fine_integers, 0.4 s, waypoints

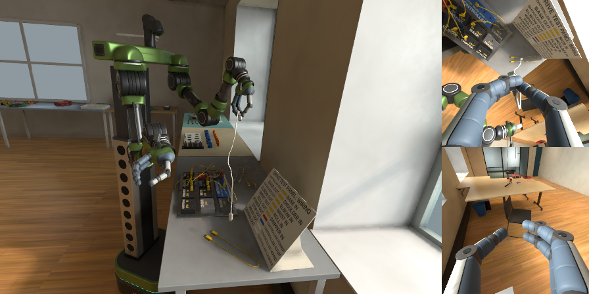R 472 -632 427, 15 -93 -34, -98 -20 9, 24, tips 0 -21 145, 12 20 146, -12 20 147. L 608 -114 560, 0 -23 -97, 92 -37 9, 0, tips 0 10 144, 12 2 140, -12 -14 146. Base. Camera 869 -1111 738, -31 89 -32, 94 35 5
47220,-63241,42748,16510,-12678,10633,2437,0,-2139,14531,1152,1998,14627,-1152,2018,14681,60848,-11429,56023,24492,16375,-1860,0,0,971,14383,1151,244,14023,-1151,-1423,14594,0,0,0

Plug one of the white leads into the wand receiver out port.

47187,-63367,42681,16520,-12693,10621,2438,0,-2140,14531,1152,1997,14628,-1151,2019,14681,60815,-11477,56028,24504,16381,-1848,0,0,-763,13571,1152,651,13757,-1151,1561,12883,539,2852,-300
